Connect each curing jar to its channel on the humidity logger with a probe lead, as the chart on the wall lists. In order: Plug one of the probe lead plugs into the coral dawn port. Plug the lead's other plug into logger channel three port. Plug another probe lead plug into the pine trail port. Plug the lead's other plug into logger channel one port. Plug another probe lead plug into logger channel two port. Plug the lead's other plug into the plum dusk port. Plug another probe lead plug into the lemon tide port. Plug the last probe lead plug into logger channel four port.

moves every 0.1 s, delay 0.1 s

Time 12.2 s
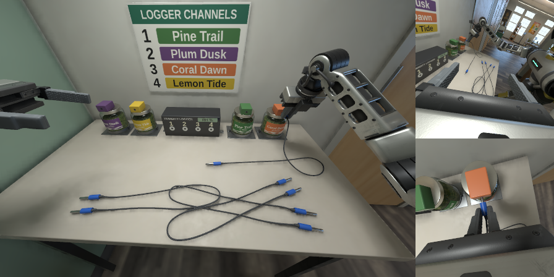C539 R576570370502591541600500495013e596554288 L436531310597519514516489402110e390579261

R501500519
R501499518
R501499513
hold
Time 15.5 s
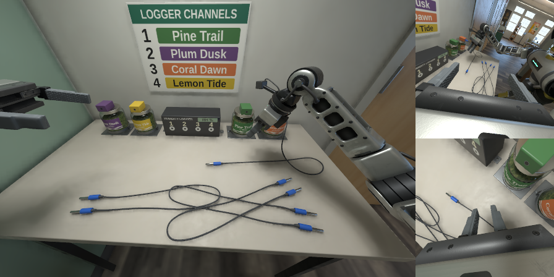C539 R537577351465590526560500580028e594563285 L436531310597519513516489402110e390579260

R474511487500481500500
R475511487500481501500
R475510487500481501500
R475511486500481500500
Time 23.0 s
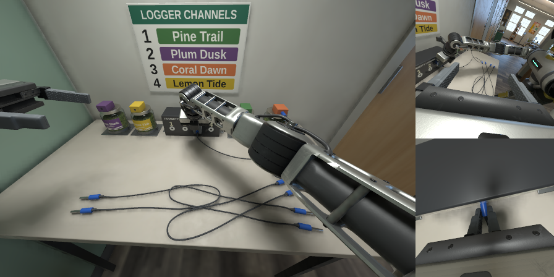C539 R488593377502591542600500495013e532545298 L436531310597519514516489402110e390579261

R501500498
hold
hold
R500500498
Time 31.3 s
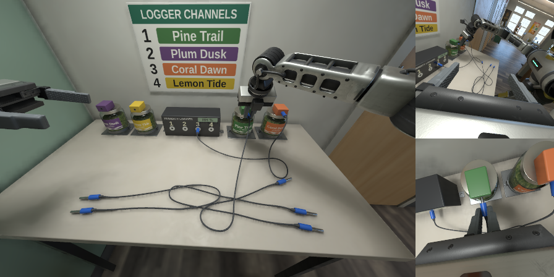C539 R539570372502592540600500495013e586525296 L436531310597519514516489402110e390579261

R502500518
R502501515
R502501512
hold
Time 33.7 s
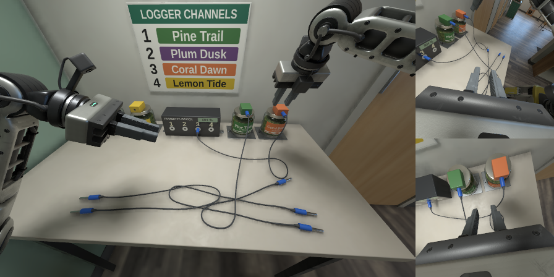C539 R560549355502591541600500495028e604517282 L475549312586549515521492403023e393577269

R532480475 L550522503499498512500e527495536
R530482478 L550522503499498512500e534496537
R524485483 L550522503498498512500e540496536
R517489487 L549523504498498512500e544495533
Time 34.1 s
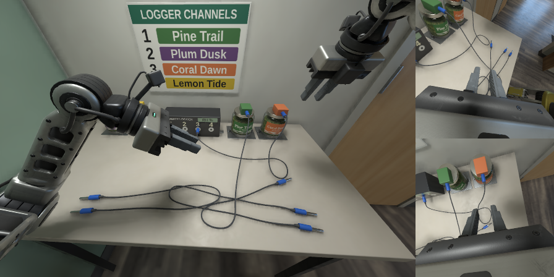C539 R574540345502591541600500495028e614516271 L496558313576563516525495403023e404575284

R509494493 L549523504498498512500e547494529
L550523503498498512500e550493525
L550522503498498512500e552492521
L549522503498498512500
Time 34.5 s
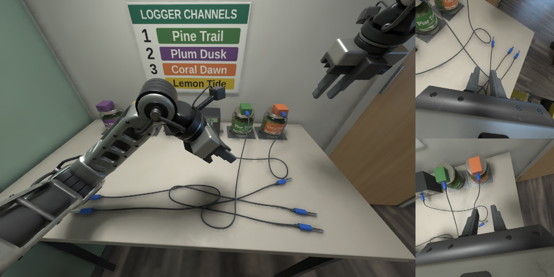C539 R577538342502591541600500495028e616516267 L517568314563576515528496404023e424572296

L549522503498498512500
L549522503498497512500
L549523503498497512500
L548524503497498512500
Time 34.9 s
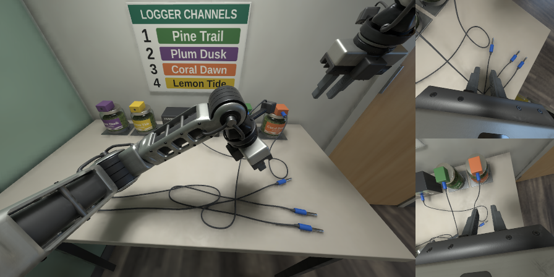C539 R577538342502591541600500495028e616516267 L538578315548586514531498405023e447567302

L544526503497498512500
L538527502498497511500
L526526501498498508500
R500500500 L513523501499499506500
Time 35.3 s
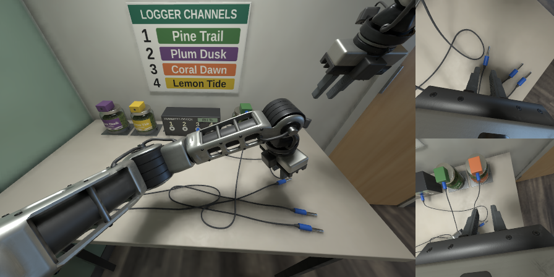C539 R577538342502591541600500495028e616516267 L556589316533594512534500406023e468561301

L504515501
hold
hold
hold
L502507501499500500500
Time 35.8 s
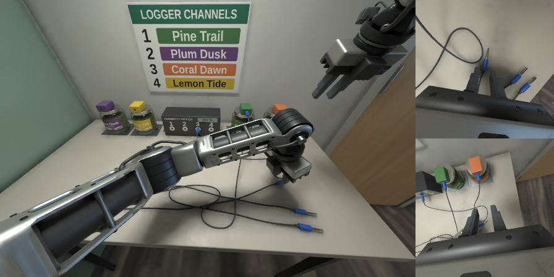C539 R577538342502591541600500495028e616516267 L558594316529595511535501406023e473561299

L504514502499501500500e504508495
L505518502
L505517502
L504512501
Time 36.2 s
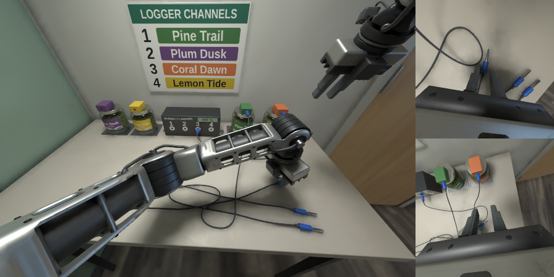C539 R577538342502591541600500495028e616516267 L559599317529595510534500406023e474563297

L503508501
L501504500
hold
L500500500
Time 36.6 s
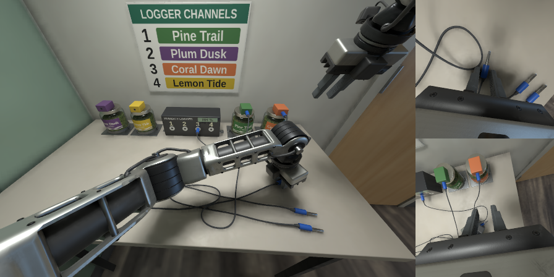C539 R577538342502591541600500495028e616516267 L560603317529595510534500406023e475564296

L500500500500501500477
hold
hold
hold
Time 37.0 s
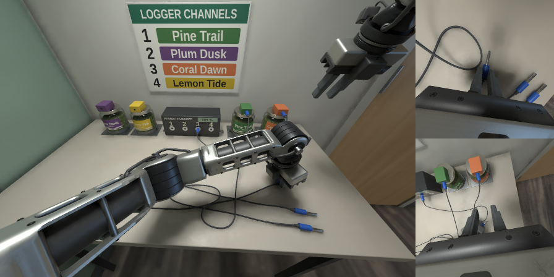C539 R577538342502591541600500495028e616516267 L560603317529595510533500406013e475564296

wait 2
L500488500
L499474501500499500500
L493463503500497500500
L484459506500495500500
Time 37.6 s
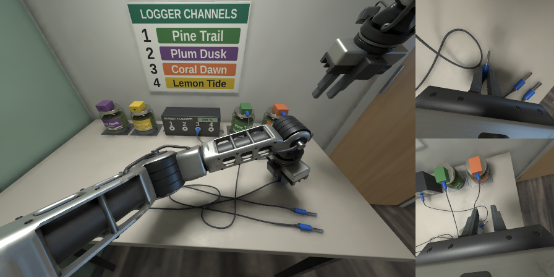C539 R577538342502591541600500495028e616516267 L560598317529595510534500406012e475562297

L469465512500491500500e476484516
L457474517500487500500e465489517
L451484520499484500500
L449491520499483500500
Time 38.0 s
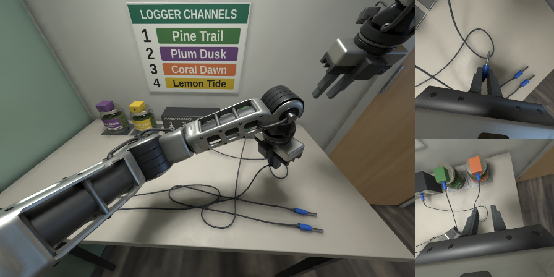C539 R577538342502591541600500495028e616516267 L548583322528595514546500411012e466556303

L448496521500483501500
L447498521500484501500
L447501521500484500500e456502501
L447502520500483500500e455497500
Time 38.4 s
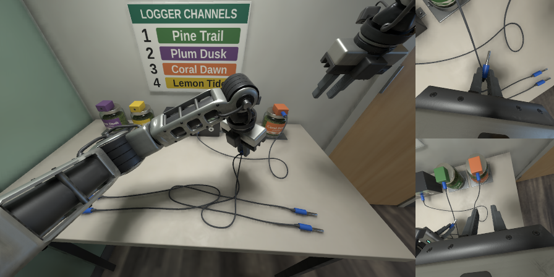C539 R577538342502591541600500495028e616516267 L526580331523595520566500425012e448557306

L447503520500483500500
L448503520500483500500
L448504521499484501500
L447504521500484501500
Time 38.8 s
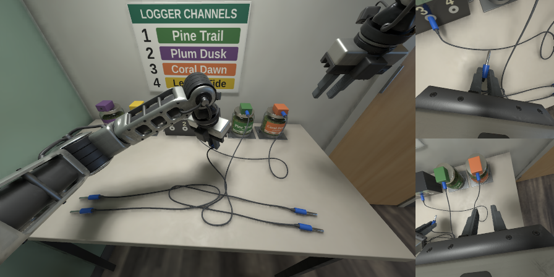C539 R577538342502591541600500495028e616516267 L503581340518595526583499444012e430557305

L447505521500483500500
L448506521500483500500
L449507523500483500500
L450509524500483501500
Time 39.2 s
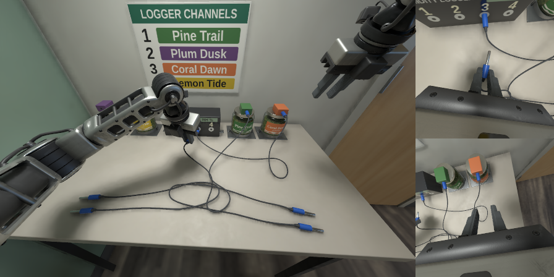C539 R577538342502591541600500495028e616516267 L480583349511595529594499466012e416558300

L454512525500484501500
L461515525500486500500
L476518522500489500500
L490518518501493500500
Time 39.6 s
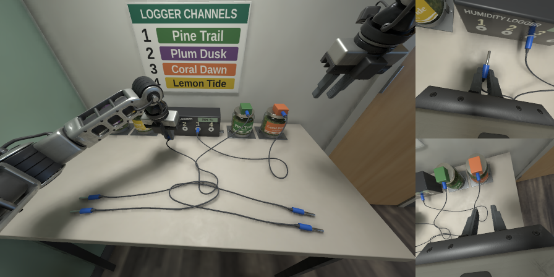C539 R577538342502591541600500495028e616516267 L460588359504595530599500489012e408558296

L498512510
hold
hold
hold
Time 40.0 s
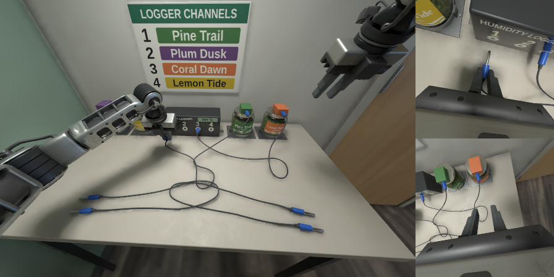C539 R577538342502591541600500495028e616516267 L458593364502595531600500496012e409559296

hold
hold
L501500504
L501500507499500501500
L501500509
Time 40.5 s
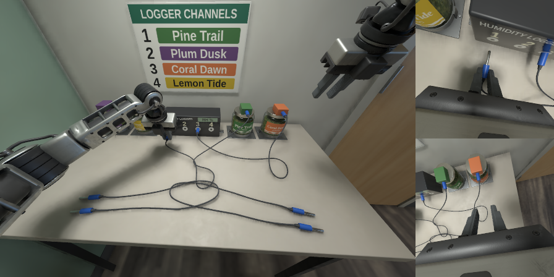C539 R577538342502591541600500495028e616516267 L458593365502595531600500496012e409559296

L501500509
L500500508
L501500507
L501500507
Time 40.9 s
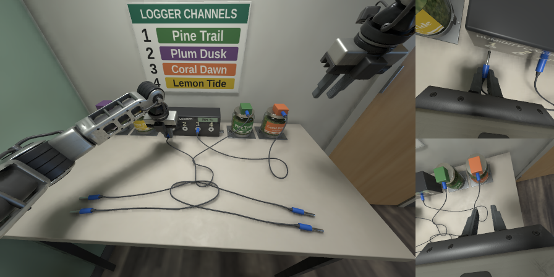C539 R577538342502591541600500495028e616516267 L458593369501595530600500496012e412558298

L500500506
L500500506
L500500505
L500500503
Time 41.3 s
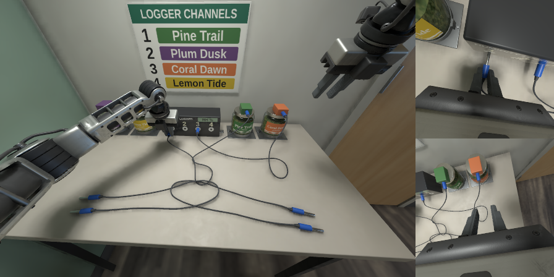C539 R577538342502591541600500495028e616516267 L458593372501595530600500496012e414557300

L500500501
hold
hold
L500500504
L500500507
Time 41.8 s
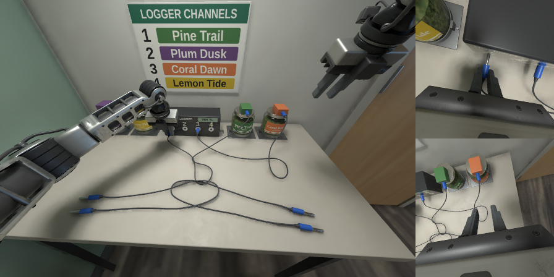C539 R577538342502591541600500495028e616516267 L458593372501595530600500496012e415557300

L501500510
L501500512
L501500514
L501500514
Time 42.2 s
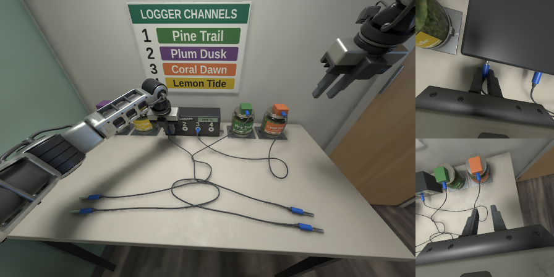C539 R577538342502591541600500495028e616516267 L458593376501596529600500496012e418556302

L501500514
L501500513
hold
hold
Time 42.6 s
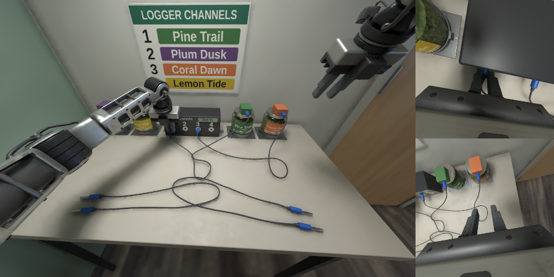C539 R577537342502591541600500495028e616516268 L459594379501596527600501495013e421554304

L500500507
L500500503
L500500500
L500500498
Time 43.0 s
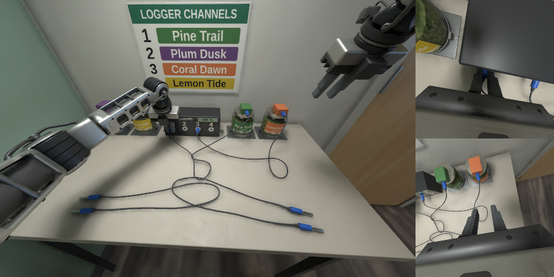C539 R577538342502591541600500495028e616516267 L458594378501596529600501496012e420554303

L500499497
hold
hold
L501499498500500500516
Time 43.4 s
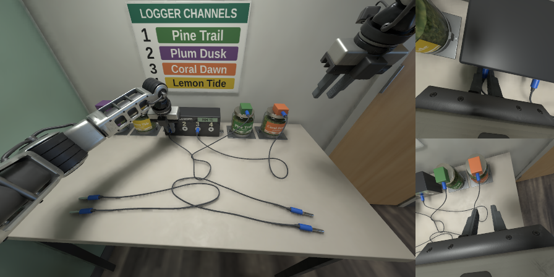C539 R577538342502591541600500495028e616516267 L458594378501595530600500496012e419555302

L500499499
L500499500
L500498500
L499490493500499500500
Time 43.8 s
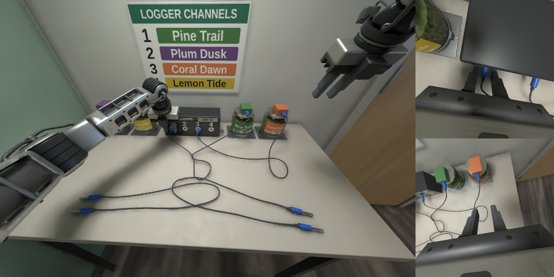C539 R577538342502591541600500495028e616516267 L459593378501595530600500496028e419555302

L496482486500497500500
L491483478501491500500
L486488472501486500500
L483493469500483500500
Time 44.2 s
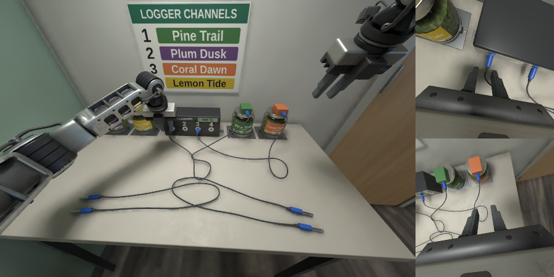C539 R577538342502591541600500495028e616516267 L456587370498595531600500505028e414554300

L483496470500481500500
L483500470501481500500
L483501471501481500500
L482501471500481500500e481495488
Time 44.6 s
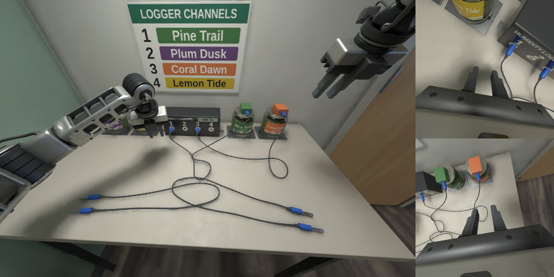C539 R577538342502591541600500495028e616516267 L449585357490594531595500531028e405556295

L483500471500481501500e478486488
L483500471500481501500e479484488
L483501471500481500500e481485488
L483501471501481500500e481484487
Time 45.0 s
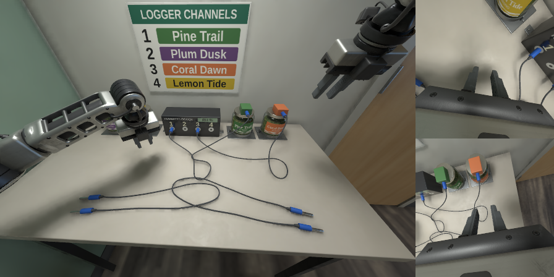C539 R577538342502591541600500495028e616516267 L441586345481594528582500557028e396553289

L483501471501482501500e481483486
L483500471500482501500e484483487
L483500470500481501500e486487487
L483501470500481501500e486487486
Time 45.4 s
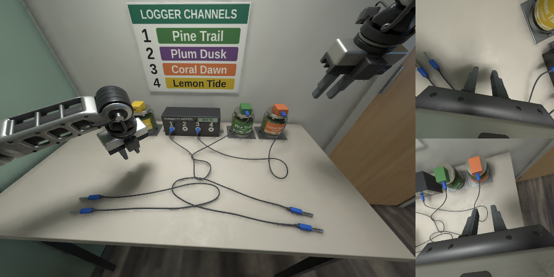C539 R577538342502591541600500495028e616516267 L434586332473593523564500577028e389546284

L483501470500481500500e486491484
L483501471500481500500e488496484
L484501470500481501500
L484502471500481501500
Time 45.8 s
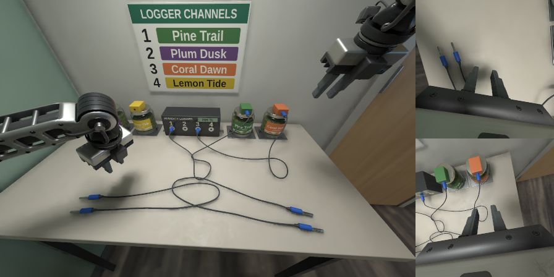C539 R577538342502591541600500495028e616516267 L426586319467593515540500592028e383542277

L484504472500481501500
L486507474500482501500
L488510477500484501500
L492515484499488501500
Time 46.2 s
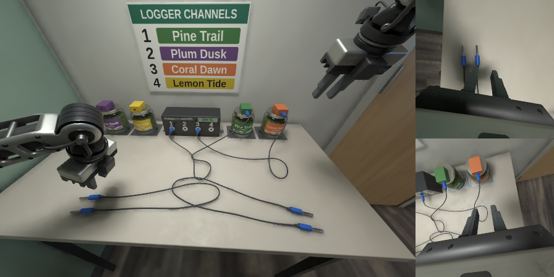C539 R577538342502591541600500495028e616516267 L420589308462592506514499599028e379542270

L496518492499491501500
L498512497
hold
L500500500
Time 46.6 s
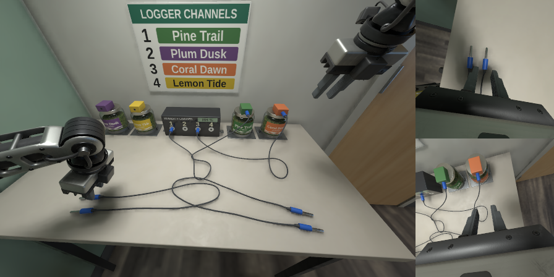C539 R577538342502591541600500495028e616516267 L418594304461592501502500600028e378543267

hold
L500501501500499500500
L499503501500497500500
L498505501500494500500
L497508501501493499500
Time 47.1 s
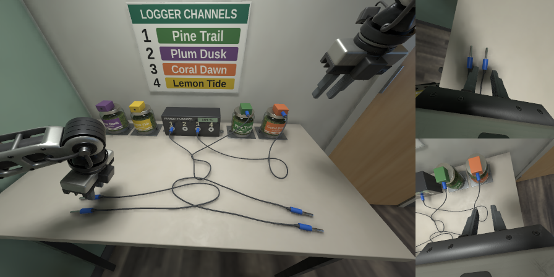C539 R577538342502591541600500495028e616516267 L418595304461592500501500600028e378544267

L496511501501494499500
L494514501500495500500
L494515501
L495512500
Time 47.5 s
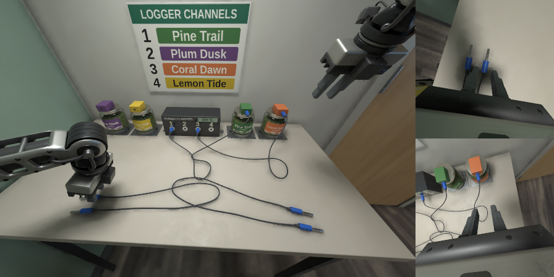C539 R577538342502591541600500495028e616516267 L416599305462592497491500600028e377545267

L497508499
L498504499
hold
L500500500
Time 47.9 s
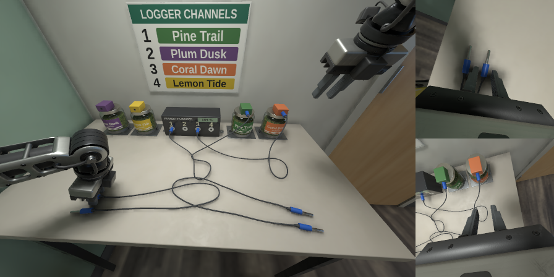C539 R577538342502591541600500495028e616516267 L415603305462592497491500600028e377545266

L500500500500500500472
hold
hold
hold
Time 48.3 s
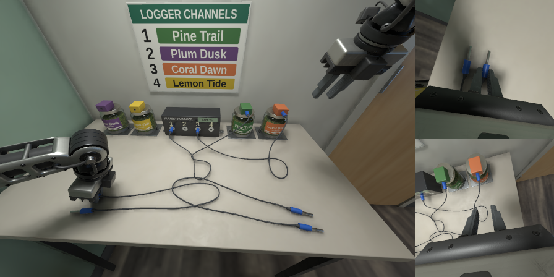C539 R577538342502591541600500495028e616516267 L415603305462592497491500600013e377545265

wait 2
L502489502500501500500
L505479505500504500500
L511479511500509500500
L517484516500514500500
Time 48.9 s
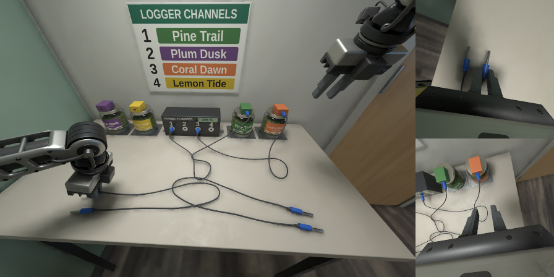C539 R577538342502591541600500495028e616516267 L416597306462592498495500600013e377544266

L520489520500517500500e510499520
L521492521500518500500e511499520
L522495522500518500500e514501521
L523497521500519500500e513501519
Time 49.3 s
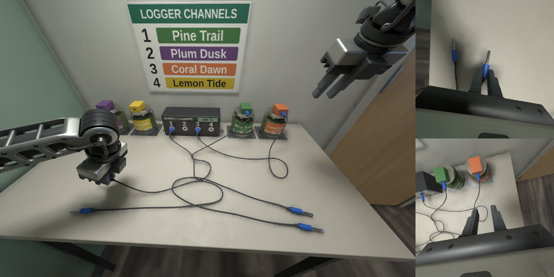C539 R577538342502591541600500495028e616516267 L425593315462592508520500598013e382544274

L522498521501519500500e513494518
L522497521501518500500e512491517
L522497522500518500500e513497516
L523498522500518500500e513500515
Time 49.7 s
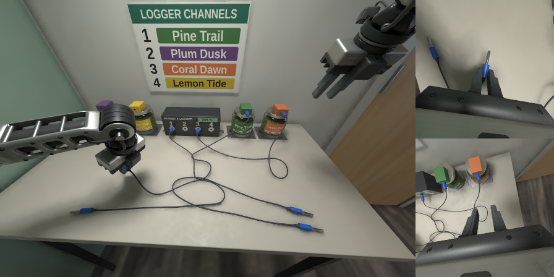C539 R577538342502591541600500495028e616516267 L434592324466592518546500589013e387542283

L523498521500518500500
L523497521500519500500
L523497521500519500500
R500500500 L523498521500518499500
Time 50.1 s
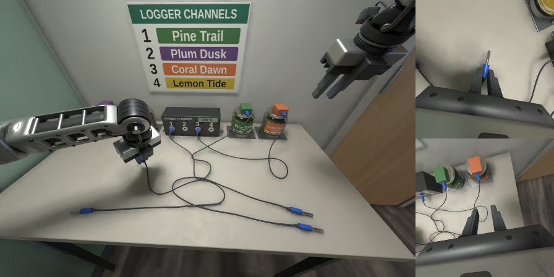C539 R577538342502591541600500495028e616516267 L444591333472592526569501572013e393542289

L523498520500518499500
L522497520501518500500
L523497520501518500500
L523498521500518500500
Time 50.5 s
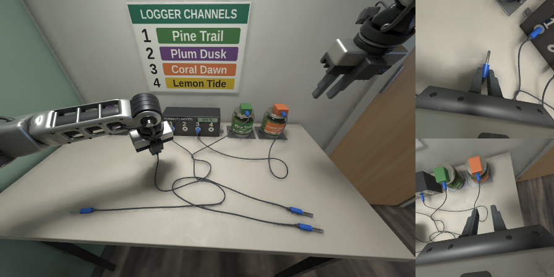C539 R577538342502591541600500495028e616516267 L454590342480592533586500551013e399542294

L523498521500519500500
L523498521500519500500
L522499522500518500500
L521501522501518499500
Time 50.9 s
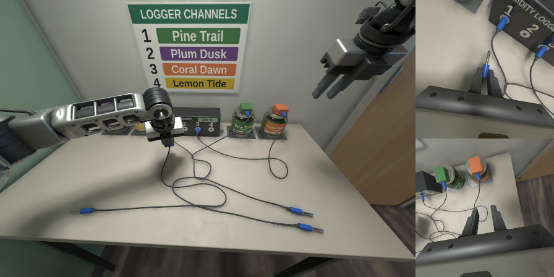C539 R577538342502591541600500495028e616516267 L464589351490592537597501526013e405542298

L520504523501517499500
L517506524500516500500
L511509522500513500500
L506510519500509500500
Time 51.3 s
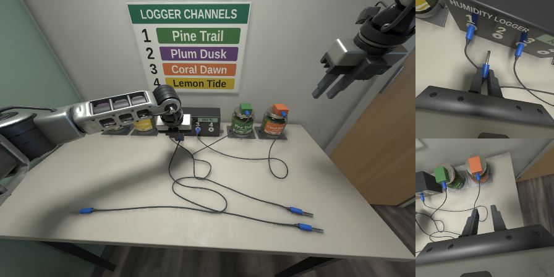C539 R577538342502591541600500495028e616516267 L472591361499592538600500501013e411542301

L502507511
L501502504501502500500
hold
L499500499500500500500
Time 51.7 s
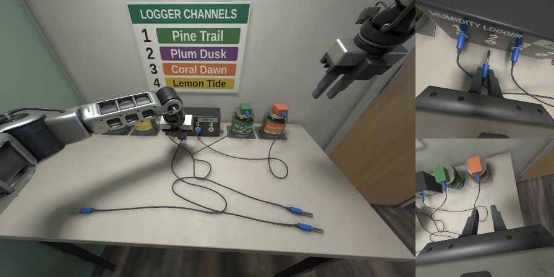C539 R577538342502591541600500495028e616516267 L473593365502592539600500495013e413544302

hold
hold
L500501504
L500501508499499500500
L501501510
